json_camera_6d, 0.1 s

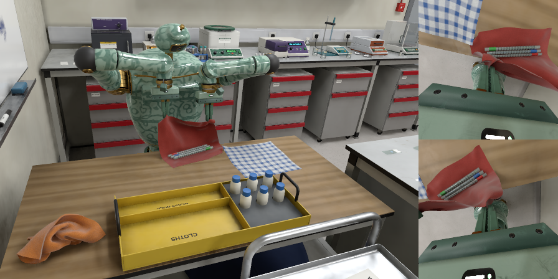R -186 -103 1320, 0 95 31, -95 10 -30, 2. L -2 -94 1370, -1 95 32, -94 10 -32, 2. Base. Camera 1462, 5 -90 -44
{"right": {"position": [-0.186, -0.103, 1.320], "rotation": [0.318, 0.300, -0.899, -0.948, 0.096, -0.303], "gripper": 0.002}, "left": {"position": [-0.002, -0.094, 1.370], "rotation": [0.338, 0.304, -0.891, -0.941, 0.098, -0.324], "gripper": 0.002}, "base": [0.000, 0.000, 0.000]}

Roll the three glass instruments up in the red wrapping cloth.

{"right": {"position": [-0.184, -0.105, 1.316], "rotation": [0.318, 0.280, -0.906, -0.948, 0.097, -0.302], "gripper": 0.003}, "left": {"position": [0.000, -0.095, 1.365], "rotation": [0.338, 0.282, -0.898, -0.941, 0.097, -0.324], "gripper": 0.003}, "base": [0.000, 0.000, 0.000]}
